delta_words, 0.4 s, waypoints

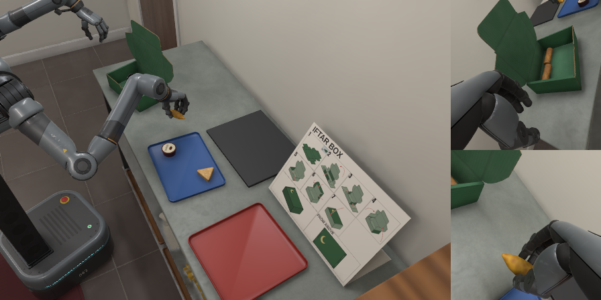R -198 1009 1156, 1 100 -2, 57 1 82, 24, tips 17 25 124, 25 66 125, 6 66 125, -14 64 121. L -592 948 1602, 1 100 0, -98 1 20, 36, tips 17 -21 123, 26 -73 125, 6 -73 124, -15 -73 121. Base. Camera 1128, 0 73 69, 100 0 0

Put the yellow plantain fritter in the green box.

R left 90 up 13 away 115 tipaway 1 ccw 26 tipleft 1 close 14t500508498i500495499m500498499r500499500 L right 0 close 1t500500500i500500500m500501500r500500500 B500500500
